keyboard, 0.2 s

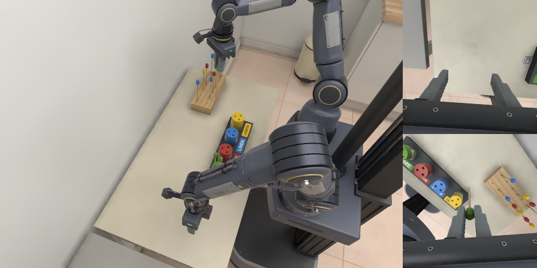R 77 669 802, -1 100 0, -50 0 87, 14. L 1 877 310, 0 100 0, 35 0 94, 70. Base. Camera 1023, 2 80 60, 100 -2 0

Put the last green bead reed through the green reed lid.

R> d3 f11 s48 q1 x4
